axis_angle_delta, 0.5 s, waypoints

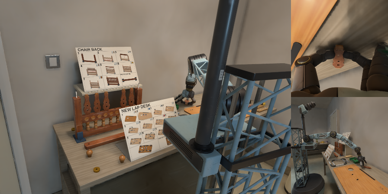R 938 -456 751, 29 -17 -94, 62 78 5, 20, tips 0 -24 156, 30 116 164, 0 20 158, -30 117 163. Base. Camera -518 641 1469, 85 -38 -35, -39 -92 6

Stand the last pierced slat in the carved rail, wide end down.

position: -1.7 5.3 5.7; rotation: 0.17 -0.52 -0.84 9.7; gripper: 0.5; thumb: 0.0 1.3 -0.5; index: 0.0 -0.8 0.6; middle: 0.0 -2.1 -1.0; ring: 0.0 -1.5 1.0
base: 0.0 0.0 0.0
